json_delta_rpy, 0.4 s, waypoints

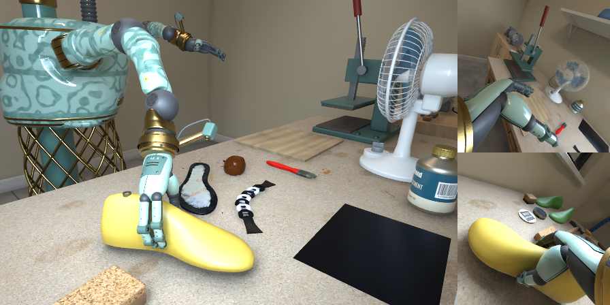R 358 -598 41, 20 -6 -98, -28 -96 0, 51, tips 13 8 105, 17 72 105, 3 71 105. L 418 86 291, 37 -88 -30, -88 -43 19, 81, tips 13 10 103, 18 -89 104, 3 -89 105. Camera 418 -1004 307, 6 94 -32, 100 -5 4

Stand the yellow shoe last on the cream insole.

{"right": {"position": {"x": 5.4, "y": 46.1, "z": 28.2}, "rotation": {"roll": -0.3, "pitch": 0.3, "yaw": -10.1}, "grip": 0.46, "thumb": {"thumb_x": 3.6, "thumb_y": 41.9, "thumb_z": -13.0}, "index": {"index_x": 0.0, "index_y": -29.1, "index_z": -5.9}, "middle": {"middle_x": 0.5, "middle_y": -15.9, "middle_z": -3.9}}, "left": {"position": {"x": 0.1, "y": 0.4, "z": 0.0}, "rotation": {"roll": -0.1, "pitch": -0.1, "yaw": 0.0}}}
